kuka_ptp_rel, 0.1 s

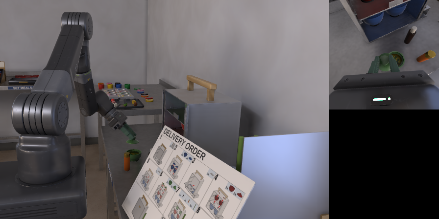R joints -73 61 93 -61 53 -33, 387 423 859, 65 -29 -71, -41 -91 0, 27. Torso joints 508. Base. Camera 169 -844 1306, 27 93 -24, 96 -27 3

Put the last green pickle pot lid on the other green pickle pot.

PTP_REL {A1 0.40, A2 0.22, A3 1.62, A4 -1.63, A5 -0.94, A6 2.02}
GRIP(0.0)
